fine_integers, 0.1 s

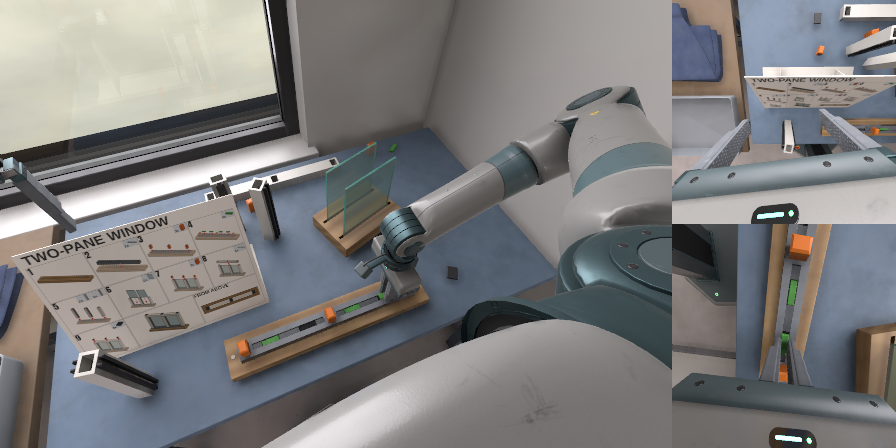R 347 -314 61, 0 -1 -100, 99 -14 0, 11. L 610 251 374, 0 0 -100, 0 -100 0, 128. Base. Head -30 54. Camera 119 -37 809, 51 -29 -81, -50 -87 0
34670,-31356,6123,23731,20544,-74,1142,60978,25062,37412,-31411,-14,36,12800,0,0,0,-5249,9417

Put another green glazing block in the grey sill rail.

34706,-31342,5821,23725,20545,-49,42,60964,25061,37420,-31415,-15,22,12800,7,1,3,-5247,9417
